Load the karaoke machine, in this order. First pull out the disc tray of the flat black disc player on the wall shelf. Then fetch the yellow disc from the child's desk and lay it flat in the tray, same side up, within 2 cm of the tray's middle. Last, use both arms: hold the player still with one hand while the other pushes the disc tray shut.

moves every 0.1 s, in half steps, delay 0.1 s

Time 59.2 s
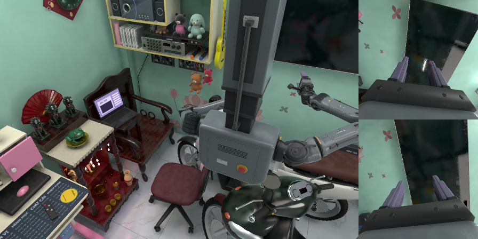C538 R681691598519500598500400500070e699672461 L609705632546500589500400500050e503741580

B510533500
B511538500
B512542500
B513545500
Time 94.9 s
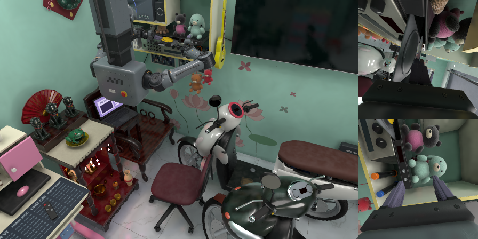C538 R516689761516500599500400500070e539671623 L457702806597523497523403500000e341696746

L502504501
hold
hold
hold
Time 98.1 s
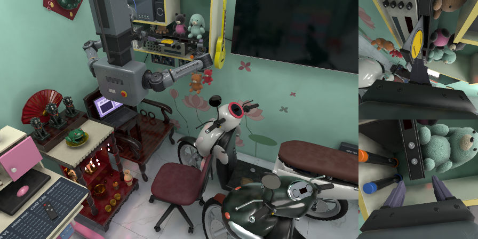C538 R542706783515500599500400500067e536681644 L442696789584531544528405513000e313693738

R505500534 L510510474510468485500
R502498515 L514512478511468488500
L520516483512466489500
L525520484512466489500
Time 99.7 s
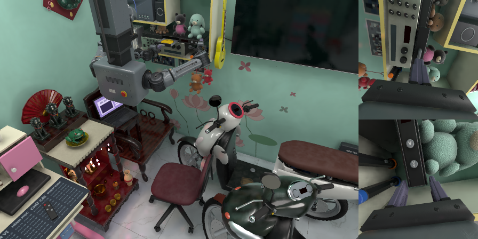C538 R543707789515500599500400500045e534682648 L453707779545500589500400500000e341692746

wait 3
R500498500500500500490
L502500501
L506500511
L513500522
L521500540
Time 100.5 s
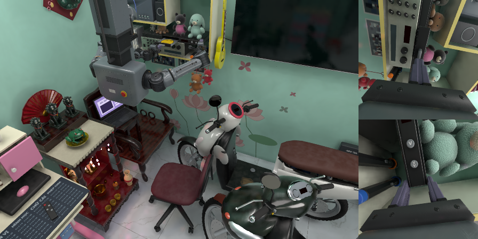C538 R543707789515500599500400500045e534682648 L454707781545500589500400500000e342692746

L526500555
L529500561
L531500562
L531500562e528502501
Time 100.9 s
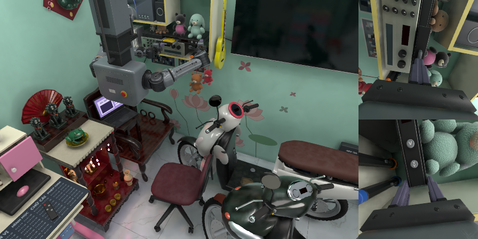C538 R543707789515500599500400500045e534682648 L460707793545500589500400500000e347694747

L531500562e533498499
L531498562
L528498559
L523498547
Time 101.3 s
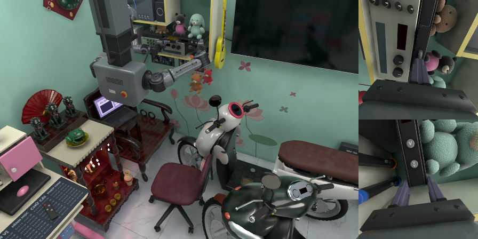C538 R543707789515500599500400500045e534682648 L467707806545500589500400500000e354694746

L516500533
L511500521
L507500514
hold
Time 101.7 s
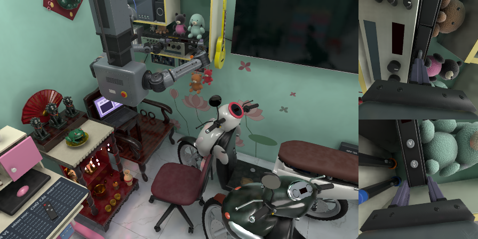C538 R543707789515500599500400500045e534682648 L470707813545500589500400500000e358695746

L502500504
hold
hold
L500500503
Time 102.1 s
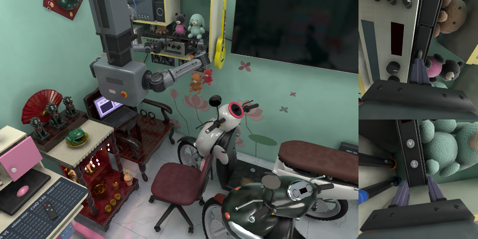C538 R543707789515500599500400500045e534682648 L471707814545500589500400500000e358695746

L502500504
hold
hold
L502500504
hold
hold
R500498500500500500521
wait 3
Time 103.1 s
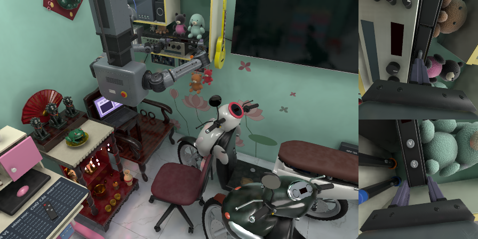C538 R543707789515500599500400500045e534682648 L471707814545500589500400500000e358695746

hold
hold
hold
hold
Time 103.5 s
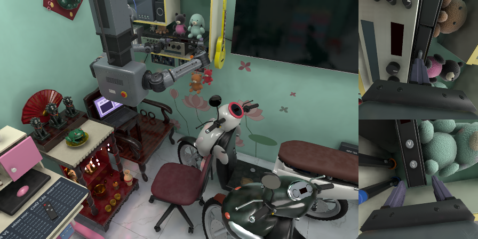C538 R543706789515500599500400500066e534682648 L471707814545500589500400500000e358695746

R499500486 L497500492500500500513
R495500461e516488464 L485500468
R491502444e521486449 L476500449500500500525
R490502438e521490446 L472500444
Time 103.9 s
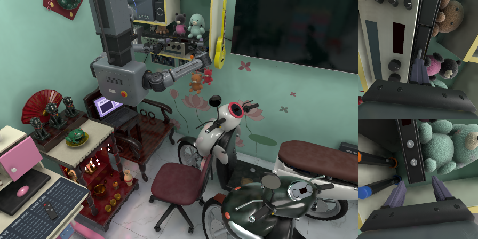C538 R542706782515500599500400500066e537680641 L468707808545500589500400500000e354694746

R491500441 L471500445500500500538
R491498441 L474498445
R491500441 L474500445500500500540
R492500440 L472500444500500500538
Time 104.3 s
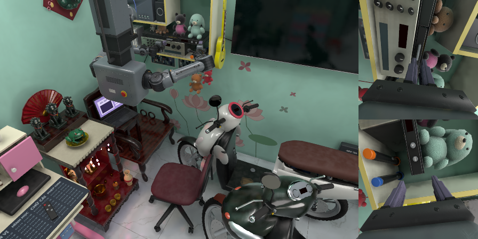C538 R540706768515500599500400500066e541680628 L462707796545500589500400500026e347693746

R493500454 L479500457
R497500479 L490500481
R500500497
hold
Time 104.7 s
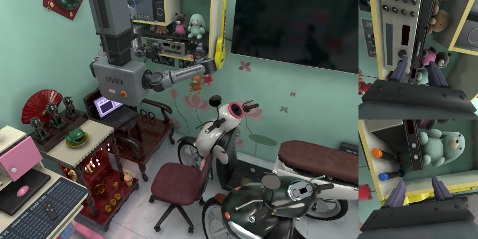C538 R539706762515500599500400500066e542681622 L459707790545500589500400500050e345693746

hold
hold
hold
hold
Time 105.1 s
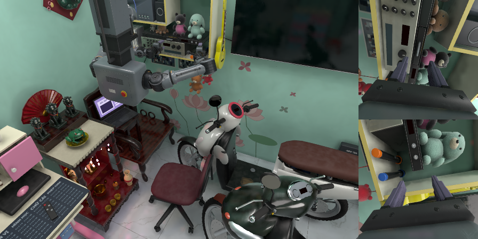C538 R539707762515500599500400500066e542681622 L459707790545500589500400500050e345693746

hold
hold
hold
hold
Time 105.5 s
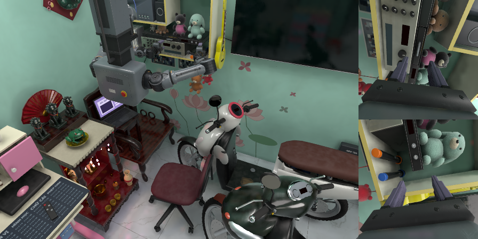C538 R539707762515500599500400500066e542681622 L459707790545500589500400500050e345693746

hold
hold
hold
hold
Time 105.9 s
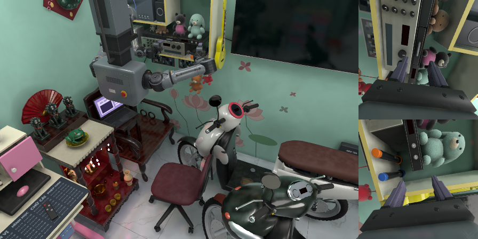C538 R539707762515500599500400500066e542681622 L459707790545500589500400500050e345693746

done
